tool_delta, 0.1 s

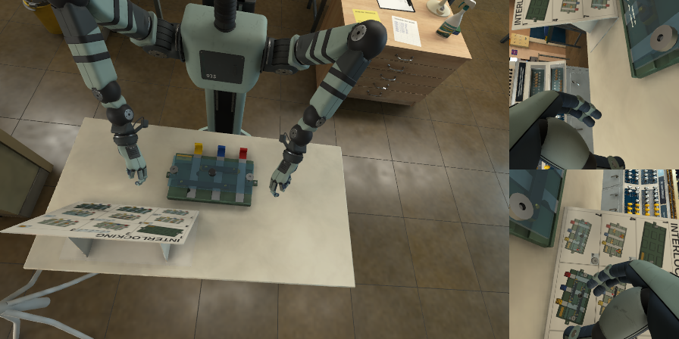R -293 793 316, -34 89 -30, 65 -1 -76, 50, tips 13 8 104, 20 70 105, 6 71 105, -9 34 55. L 201 795 295, 29 90 -34, 73 1 68, 50, tips 13 -8 104, 20 -71 106, 5 -71 105, -8 -34 55. Base. Camera 923, 12 91 41, 99 -13 0

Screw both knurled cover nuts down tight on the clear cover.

R492461504488482478499t500500500i500500500m500500500r500500500 L492539503511482520501t500500500i500500500m500500500r500500500 B500500500
